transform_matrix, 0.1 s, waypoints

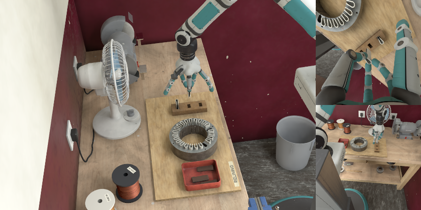R 502 -341 153, 0 0 -100, -11 -99 0, 17, tips 0 -17 146, 96 -31 142, 10 13 147, -10 13 147, -89 -29 145. Camera 707 1025 1288, -4 -75 -66, -99 13 -9
matrix: 0.993 -0.114 0.000 0.502 -0.114 -0.993 -0.003 -0.341 0.001 0.003 -1.000 0.153; gripper: 0.017; thumb: 0.000 -0.017 0.146; index: 0.096 -0.031 0.142; middle: 0.010 0.013 0.147; ring: -0.010 0.013 0.147; little: -0.089 -0.029 0.145

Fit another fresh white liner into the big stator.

matrix: 0.890 -0.456 -0.002 0.488 -0.456 -0.890 -0.002 -0.290 -0.001 0.003 -1.000 0.162; gripper: 0.002; thumb: 0.000 -0.010 0.143; middle: 0.006 0.008 0.143; ring: -0.006 0.009 0.143
